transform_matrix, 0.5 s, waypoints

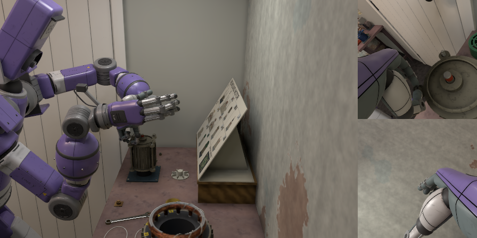R 545 -237 490, 83 53 18, 52 -85 10, 96, tips 15 -12 123, 21 106 124, 4 106 125, -13 107 122. L 427 188 161, 0 0 -100, 83 -56 0, 2, tips 17 -34 106, 19 -57 109, 6 -44 63, -10 -43 56. Base. Camera 525 -1099 747, 7 93 -35, 100 -8 0
right matrix: -0.201 0.518 0.832 0.545 -0.010 -0.850 0.527 -0.237 0.980 0.097 0.176 0.490; gripper: 0.096; thumb: 0.015 -0.012 0.123; index: 0.021 0.106 0.124; middle: 0.004 0.106 0.125; ring: -0.013 0.107 0.122
left matrix: 0.565 0.825 -0.003 0.427 0.825 -0.565 0.000 0.188 -0.002 -0.003 -1.000 0.161; gripper: 0.002; thumb: 0.017 -0.034 0.106; index: 0.019 -0.057 0.109; middle: 0.006 -0.044 0.063; ring: -0.010 -0.043 0.056
base: 0.000 0.000 0.000

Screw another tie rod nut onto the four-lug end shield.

right matrix: -0.198 0.516 0.834 0.545 -0.009 -0.851 0.524 -0.237 0.980 0.096 0.174 0.489
left matrix: 0.565 0.825 -0.003 0.427 0.825 -0.565 0.000 0.188 -0.002 -0.002 -1.000 0.164; gripper: 0.004; thumb: 0.017 -0.033 0.106; index: 0.018 -0.058 0.109; ring: -0.010 -0.042 0.056
